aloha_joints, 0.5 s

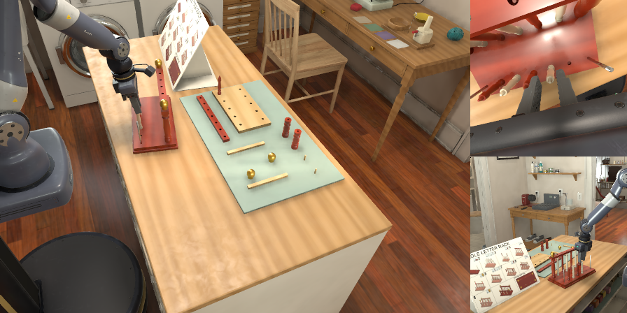R joints -26 29 107 -9 36 44, 420 149 117, 15 -3 -99, -20 -98 0, 25. Torso joints 575. Base. Camera 288 -871 891, 31 63 -71, 91 -40 4
[-0.446, 0.511, 1.875, -0.160, 0.635, 0.769, 0.23, 0.575, 0.000, 0.000, 0.000]

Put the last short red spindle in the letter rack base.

[-0.425, 0.495, 1.606, -0.128, 0.892, 0.645, 0.27, 0.575, 0.000, 0.000, 0.000]
